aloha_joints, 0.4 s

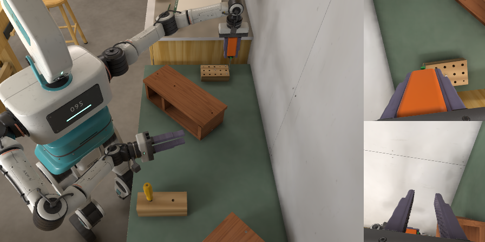R joints 77 7 -112 110 -36 -50 -158, 400 241 218, 48 88 0, 0 0 -100, 40. L joints 96 98 -78 57 -101 102 -90, 231 772 203, 2 3 -100, -73 -68 -4, 42. Torso joints 365. Base. Camera 877 -251 1180, -43 45 -78, 73 68 -1
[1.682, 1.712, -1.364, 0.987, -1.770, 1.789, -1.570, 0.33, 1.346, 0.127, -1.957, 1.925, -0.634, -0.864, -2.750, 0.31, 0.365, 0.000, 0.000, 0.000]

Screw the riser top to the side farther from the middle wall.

[1.648, 1.671, -1.433, 0.727, -1.738, 1.697, -1.773, 0.25, 1.344, 0.128, -1.957, 1.926, -0.636, -0.865, -2.749, 0.31, 0.365, 0.000, 0.000, 0.000]
